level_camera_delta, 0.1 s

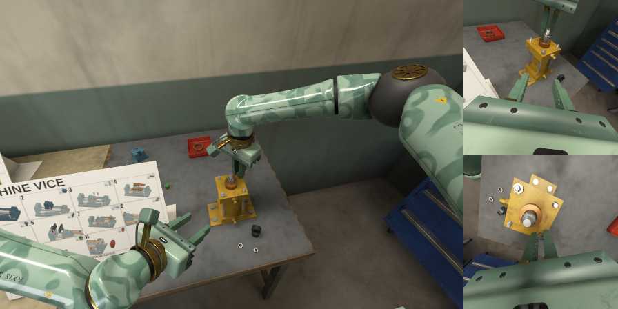R 21 455 401, -1 100 -1, -75 0 66, 12. L -86 448 228, 47 48 74, 84 0 -54, 48. Base. Head -13 44. Camera 621, 0 69 73, 100 0 0

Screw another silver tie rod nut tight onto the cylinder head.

R499498503501505500495 L500500501 B500500500
